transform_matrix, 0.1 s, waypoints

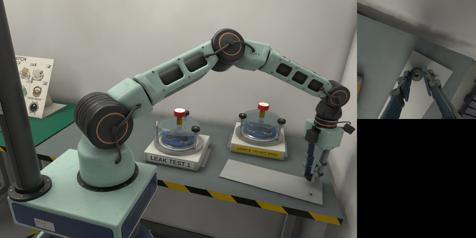R 389 -541 901, 1 0 -100, -82 -58 -1, 28. Base. Camera -475 -323 1437, 87 25 -41, 29 -96 3
matrix: 0.578 -0.816 0.007 0.389 -0.816 -0.578 -0.002 -0.541 0.006 -0.005 -1.000 0.901; gripper: 0.028
base: 0.000 0.000 0.000

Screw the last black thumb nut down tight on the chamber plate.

matrix: 0.637 -0.771 0.000 0.389 -0.771 -0.637 0.003 -0.517 -0.002 -0.002 -1.000 0.911; gripper: 0.018
